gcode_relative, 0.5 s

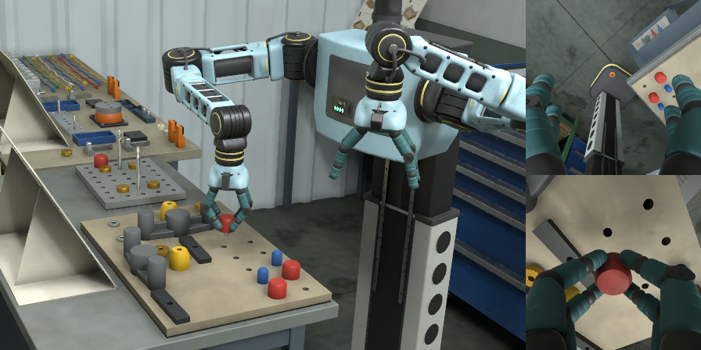R 402 -93 92, 1 1 -100, -67 74 0, 11, tips 19 -13 129, 19 14 130, -19 15 130, -19 -15 130. L 434 318 334, 0 0 -100, 57 -82 0, 112, tips 19 66 131, 19 -66 131, -19 -66 131, -19 66 131. Base. Camera 1522 1199 831, -64 -68 -35, -74 67 5

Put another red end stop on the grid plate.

T1 G91 G1 X-7.9 Y-118.3 Z25.3 A0.0 B0.2 C-11.3 S0.0
T2 G91 G1 X-0.1 Y-0.7 Z0.2
